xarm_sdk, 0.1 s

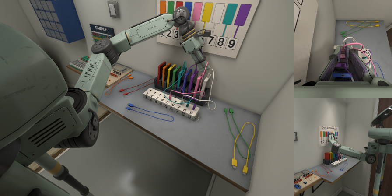R 792 -189 210, 1 -63 -78, -100 -1 0, 12. Base. Camera 168 -330 534, 58 47 -66, 60 -80 -4
arm.set_servo_cartesian([792.2, -189.2, 209.6, -179.8, -39.2, -89.6])
arm.set_gripper_position(82)
base.move(0.0, 0.0, 0.0)

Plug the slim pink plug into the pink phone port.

arm.set_servo_cartesian([792.3, -184.3, 207.8, -179.8, -39.2, -89.5])
arm.set_gripper_position(46)
base.move(-0.1, 0.0, 0.0)
